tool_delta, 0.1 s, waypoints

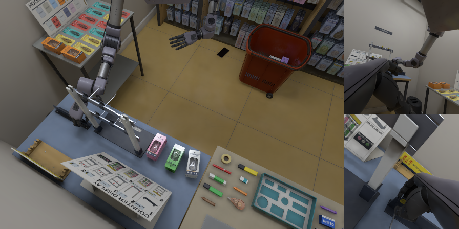R -492 1025 514, -7 99 -9, -47 -11 -88, 21, tips 15 29 124, 22 65 125, 5 65 125, -11 40 66, -27 38 59. L 12 930 1055, -88 46 14, 38 50 78, 96, tips 15 12 123, 26 -105 124, 5 -106 125, -16 -106 122, -40 -102 103. Base. Camera 1072, -1 88 48, 100 1 0

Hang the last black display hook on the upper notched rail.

R500500500500500500491t500504500i500495500m500495500r500500500l500500500 L499500500499499499500 B500499500
